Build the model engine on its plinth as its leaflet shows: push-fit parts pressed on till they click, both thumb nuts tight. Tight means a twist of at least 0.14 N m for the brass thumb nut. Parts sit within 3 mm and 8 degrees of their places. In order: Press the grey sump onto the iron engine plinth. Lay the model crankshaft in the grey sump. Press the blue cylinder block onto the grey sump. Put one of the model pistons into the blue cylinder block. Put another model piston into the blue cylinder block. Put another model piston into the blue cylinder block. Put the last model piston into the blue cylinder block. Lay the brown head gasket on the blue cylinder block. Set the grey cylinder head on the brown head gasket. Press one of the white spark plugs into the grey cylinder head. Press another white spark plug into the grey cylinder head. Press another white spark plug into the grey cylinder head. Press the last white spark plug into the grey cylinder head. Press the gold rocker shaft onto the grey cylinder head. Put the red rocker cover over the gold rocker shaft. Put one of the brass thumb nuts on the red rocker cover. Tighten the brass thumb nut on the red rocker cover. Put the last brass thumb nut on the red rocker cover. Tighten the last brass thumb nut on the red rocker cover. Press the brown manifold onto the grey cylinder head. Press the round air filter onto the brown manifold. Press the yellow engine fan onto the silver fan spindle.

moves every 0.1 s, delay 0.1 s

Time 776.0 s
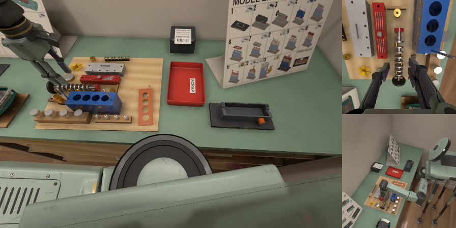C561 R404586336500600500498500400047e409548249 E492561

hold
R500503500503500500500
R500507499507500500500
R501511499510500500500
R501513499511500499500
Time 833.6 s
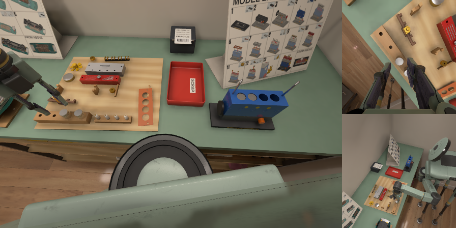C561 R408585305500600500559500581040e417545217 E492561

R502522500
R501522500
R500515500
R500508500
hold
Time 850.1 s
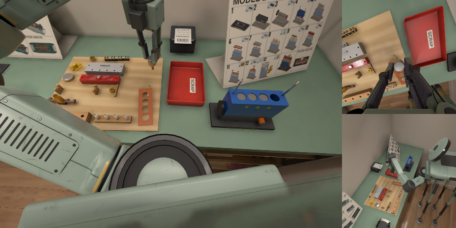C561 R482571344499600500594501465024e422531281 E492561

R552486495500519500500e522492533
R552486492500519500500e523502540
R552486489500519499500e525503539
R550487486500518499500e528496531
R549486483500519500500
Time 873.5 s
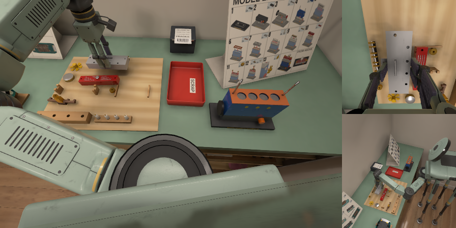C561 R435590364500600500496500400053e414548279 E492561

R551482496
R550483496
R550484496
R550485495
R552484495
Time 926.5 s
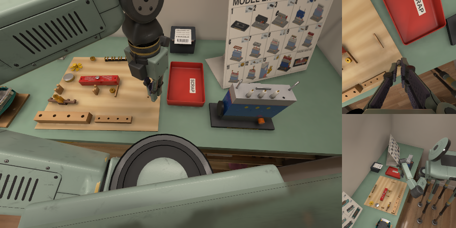C561 R487581316500600500584500446009e415534264 E492561

R547484519501518500500e524498564
R547486517501518499500e528495555
R548485515500517499500e533497554
R548484511501517500500e536501552
R547485508501517500500e539496543
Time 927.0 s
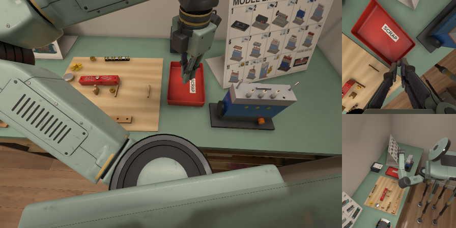C561 R513573326500600499562500422009e430531296 E492561

R548485504500518499500
R549485500500518499500
R550485495501518499500e547501535
R549485490500517499500e548503532
R547487484500517500500e546495521
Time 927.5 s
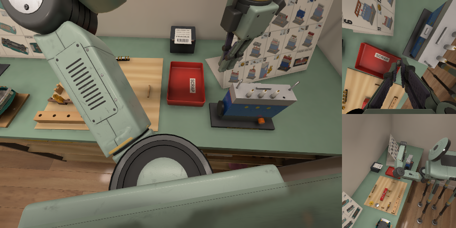C561 R540564327500600500533500405009e454528317 E492561

R545487478500517500500
R542489473500518499500
R538492470500516499500e544504515
R533496466500511499500e541505513
R527501468500505499500e532497503
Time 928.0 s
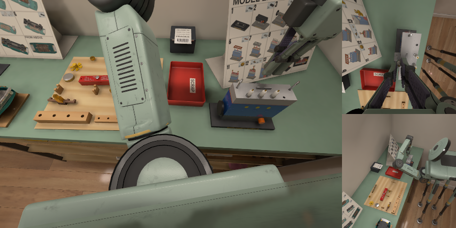C561 R564557315500600500500500400009e479526326 E492561

R518506476e520497500
R509510486e512507505
R503510495e507513509
R500508499e505513508
R500506500e503509505
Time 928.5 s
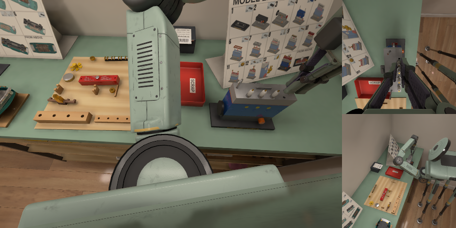C561 R573561304500600500496500400009e490528329 E492561

R500504500
R500502500
R500501500
hold
hold
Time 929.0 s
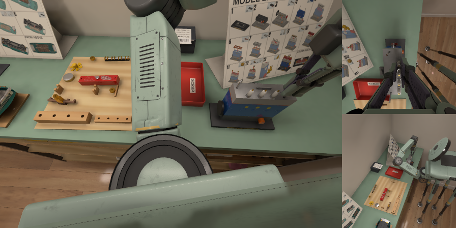C561 R573563304500600500496500400009e491530331 E492561

hold
R500501500
R500502500500501500500
R500504500
R500506500
R500507500
R500506500
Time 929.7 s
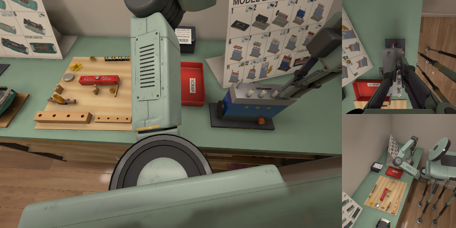C561 R573564304501600500495500400009e491531331 E492561

hold
R500503500
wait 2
R500505500500500501500
R500508500
R500510500
R500512501
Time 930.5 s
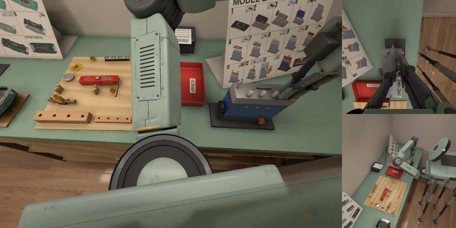C561 R573566304501600500495500400009e491531331 E492561

R500512501
hold
R500507501
R500503501
R500501500
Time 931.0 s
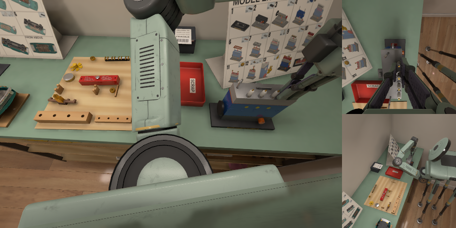C561 R573566304501600500495500400009e491532332 E492561

R500500500
R500499500
hold
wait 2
R500500500500500500513
hold
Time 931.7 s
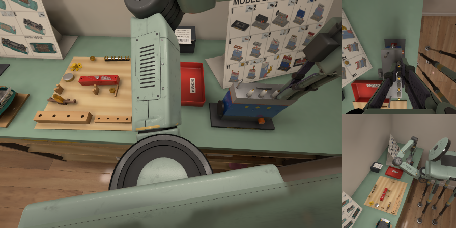C561 R573566304500600500495500400009e491531331 E492561

hold
hold
hold
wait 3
R500487501
R498476503500500500510
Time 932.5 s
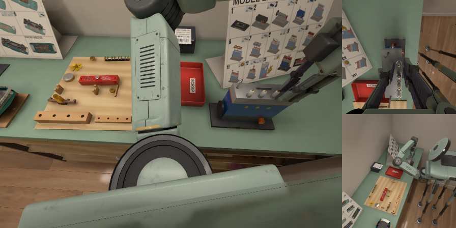C561 R573566304500600500495500400022e491531331 E492561

R492478511
R485486523
R476495534
R469502538500499500500
R464506539e461511498
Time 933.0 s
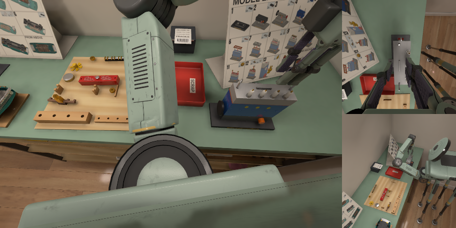C561 R568557311500600500495500400032e484531330 E492561

R461507537e458506492
R458509535501499501500e457507489
R457510534e457503484
R456510532e458503482
R456510529500499500500e461500479
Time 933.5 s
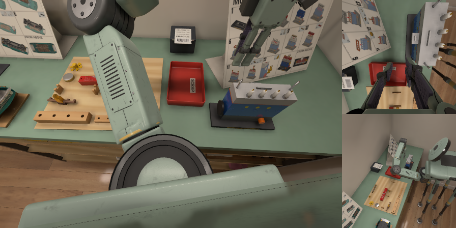C561 R544561333500600500497500400032e461536326 E492561

R455511528e463504479
R454511527e466503478
R453512526501499501500e468502476
R453512525e471507479
R453512524500499500500e475505479
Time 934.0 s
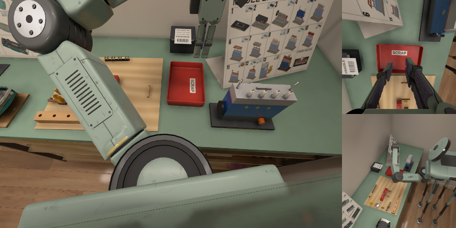C561 R519568348500600500498500400032e441538314 E492561

R452512523e477500476
R451512522501499501500
R450512521501499501500
R452513520500499500500e484501480
R450513521e486498480
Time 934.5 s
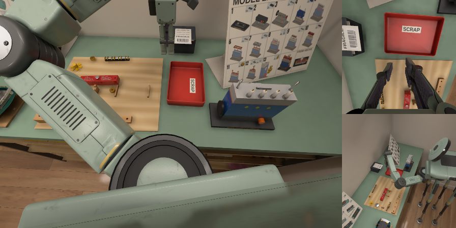C561 R492574361500600500500500400032e429542303 E492561

R451512520501499501500
R450514520
R450514520500499501500
R452514519
R453515519e496503494
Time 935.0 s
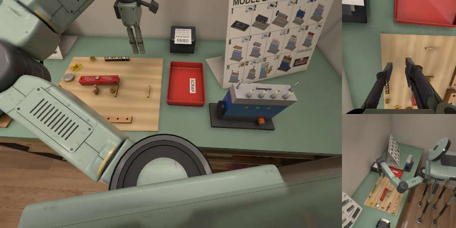C561 R467581371500600500501500400032e423545296 E492561

R453516519e498497494
R455515520e499503499
R457516519e500508505
R469515516
R480512511
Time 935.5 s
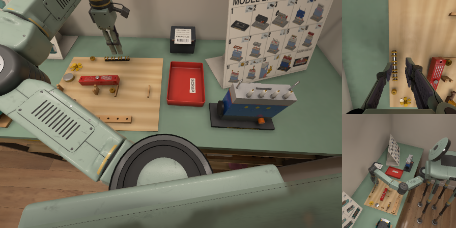C561 R439590382500600499502499400032e421548295 E492561

R492508506
R498505502
R501503501
R501501500
hold
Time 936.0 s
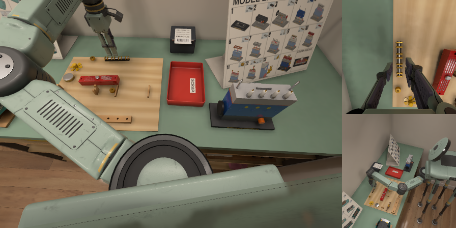C561 R433595385500600500502500400032e422550297 E492561

hold
hold
hold
R501511499500499499500
R501521499500498499500
R500522499
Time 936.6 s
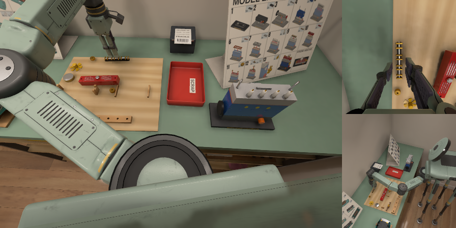C561 R434598384500600500503500400032e421551297 E492561

R501516500
R500508500
R500503500
hold
R500500500500500500468
hold
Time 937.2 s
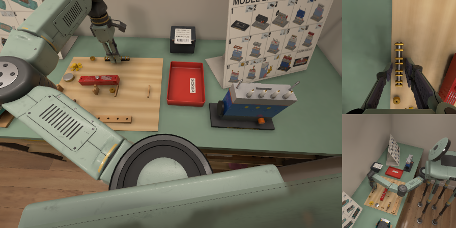C561 R434604384500600500504500400032e420555296 E492561

hold
hold
hold
hold
hold
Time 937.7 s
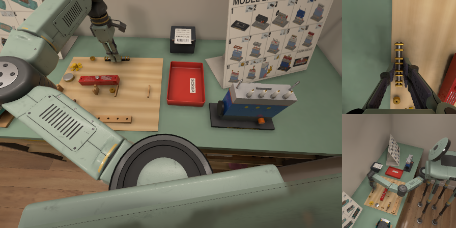C561 R434604384500600500504500400020e420555296 E492561

hold
R500498500
R500492500
R500486500
R500483500
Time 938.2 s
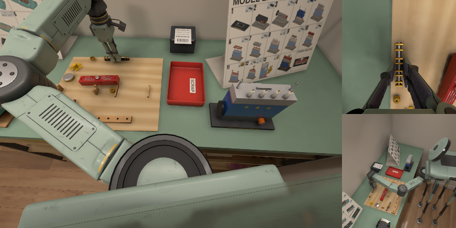C561 R434602384501600500504500400019e420554296 E492561

R501486500
R501492500
hold
hold
hold
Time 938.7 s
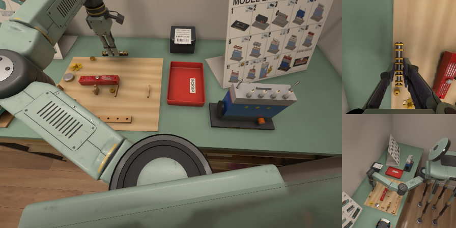C561 R434596384500600500504500400019e421551296 E492561

R511495495
R523489489500501500500
R534483483500505500500
R541481480500510500500
R544482478500521500500
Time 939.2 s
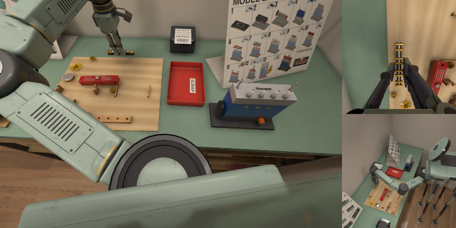C561 R443592380500600500501500400019e420548294 E492561

R543482477499532499500
R543482477499536499500
R544482477499537499500
R545482476499539500500
R543483477499537500500
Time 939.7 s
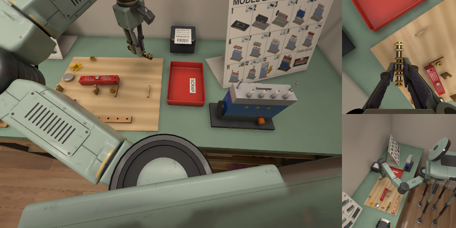C561 R467582367500600501447500415019e421545293 E492561

R544482476499537499500e510483505
R545482475499538499500e511483506
R543483475499537499500e512492512
R544484476499538499500
R544484476500538500500
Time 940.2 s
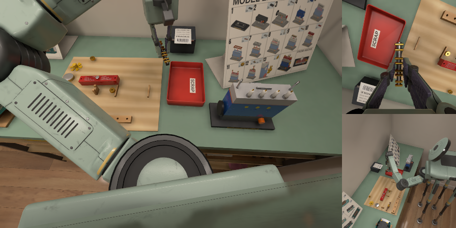C561 R494571353500600500403500477019e426539298 E492561

R543484475500537500500
R543484474499537500500
R544484474499537500500
R544485474499537499500
R543486474499537499500e531495524
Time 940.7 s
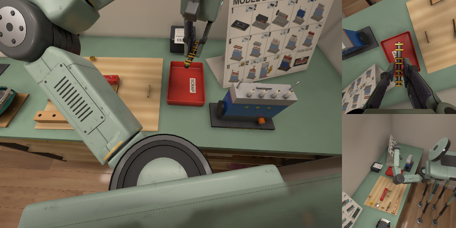C561 R515563340499600500408499540019e438537311 E492561

R543487474500537500500
R544487473500537500500
R544489473499537500500
R543490473499537499500
R544493472500536499500e546497518
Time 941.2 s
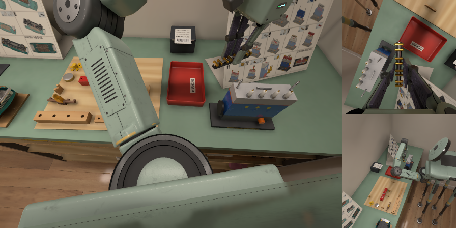C561 R542556324499600500463500593019e459535324 E492561

R543497472500534499500e547496514
R538504476500521500500
R532512480500509500500
R518517488500502499500
R506518495
